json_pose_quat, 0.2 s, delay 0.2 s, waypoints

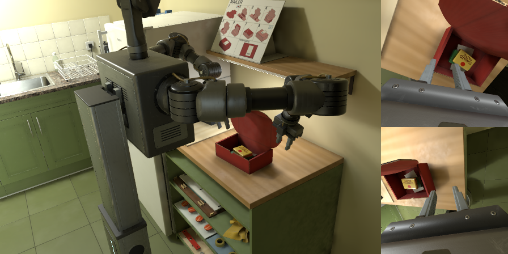R 535 -186 188, 10 29 -95, 5 -96 -29, 38. L 501 167 149, 21 -12 -97, 29 -94 17, 40. Base. Camera -344 -984 843, 45 78 -43, 84 -53 -8
{"right": {"position": [0.535, -0.186, 0.188], "rotation": [0.146, -0.988, -0.018, -0.055], "gripper": 0.038}, "left": {"position": [0.501, 0.167, 0.149], "rotation": [0.074, 0.981, 0.154, 0.093], "gripper": 0.040}, "base": [0.000, 0.000, 0.000]}

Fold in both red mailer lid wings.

{"right": {"position": [0.555, -0.167, 0.196], "rotation": [0.146, -0.964, -0.208, -0.070]}, "left": {"position": [0.499, 0.192, 0.158], "rotation": [0.060, 0.991, -0.063, 0.103]}}
